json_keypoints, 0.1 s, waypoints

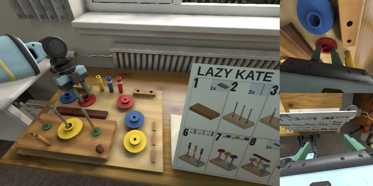R 320 -418 342, 0 0 -100, 0 -100 0, 110. L 596 216 29, -21 -26 -94, 77 -64 1, 31. Base. Head -3 46. Camera 241 -4 409, 69 -3 -72, -5 -100 0
{"right": {"points": [319.9, -417.6, 462.4, 319.9, -352.7, 342.4, 320.0, -482.7, 342.4]}, "left": {"points": [620.2, 246.9, 142.1, 615.1, 199.9, 28.9, 576.0, 232.1, 28.6]}, "base": [0.0, 0.0, 0.000], "head": [-0.049, 0.807]}

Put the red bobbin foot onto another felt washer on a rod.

{"right": {"points": [320.0, -417.7, 462.4, 320.0, -352.7, 342.4, 320.1, -482.7, 342.4]}, "left": {"points": [619.9, 247.2, 140.9, 610.9, 203.8, 27.7, 580.6, 228.2, 27.4]}, "base": [0.1, -0.2, 0.000]}
